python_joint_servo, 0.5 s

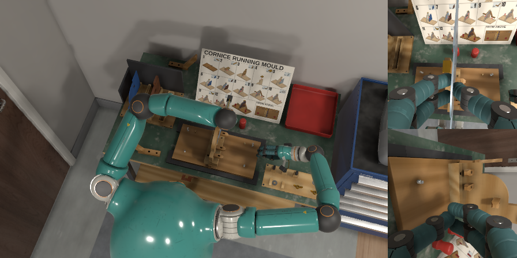R joints 64 102 -59 101 164 -65 -102, 427 -288 135, -1 86 -51, -2 51 86, 0, tips 0 -6 144, 12 3 146, -12 3 146. L joints 149 23 -73 81 -84 104 -2, 439 -116 359, 47 12 -87, 1 -99 -13, 0, tips 0 7 145, 12 -6 146, -12 -6 146. Torso joints 412. Base. Camera -263 -248 1718, 41 15 -90, 28 -96 -3
right.servo_j([1.114, 1.778, -1.027, 1.766, 2.854, -1.134, -1.774])
right.gripper.move(0.000)
right.move_thumb(0.000, -0.006, 0.144)
right.move_index(0.012, 0.003, 0.146)
right.move_middle(-0.012, 0.003, 0.146)
left.servo_j([2.593, 0.398, -1.278, 1.411, -1.466, 1.821, -0.038])
left.gripper.move(0.000)
left.move_thumb(0.000, 0.007, 0.145)
left.move_index(0.012, -0.006, 0.146)
left.move_middle(-0.012, -0.006, 0.146)
torso.move(0.412)
base.move(0.000, 0.000, 0.000)

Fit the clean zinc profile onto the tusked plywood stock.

right.servo_j([1.113, 1.779, -1.027, 1.766, 2.856, -1.134, -1.775])
right.move_thumb(0.000, -0.005, 0.144)
right.move_index(0.012, 0.002, 0.146)
right.move_middle(-0.012, 0.002, 0.146)
left.servo_j([2.516, 0.245, -1.356, 1.439, -1.547, 1.723, 0.116])
left.move_thumb(0.000, -0.016, 0.131)
left.move_index(0.012, 0.013, 0.137)
left.move_middle(-0.012, 0.012, 0.137)
